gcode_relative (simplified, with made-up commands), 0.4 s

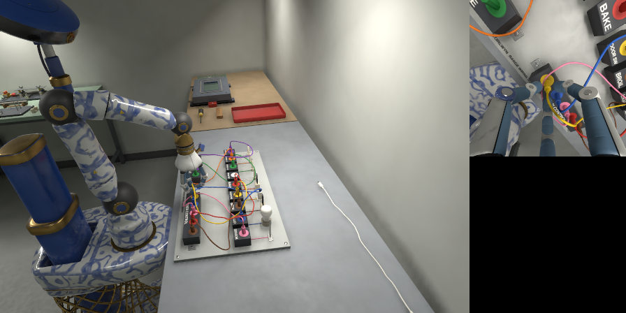R 292 74 94, 1 0 -100, 49 -87 0, 22, tips 0 -19 146, 17 9 146, -17 9 147. Base. Camera 413 -753 702, 4 85 -52, 99 -9 -7

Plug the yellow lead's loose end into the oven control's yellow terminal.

G91 G1 X-1.1 Y-0.7 Z-0.4 A0.0 B0.0 C0.0 S21.1
M100 (thumb) 0.0 0.9 0.0
M100 (index) -1.6 0.2 0.4
M100 (middle) 1.4 -0.5 0.0
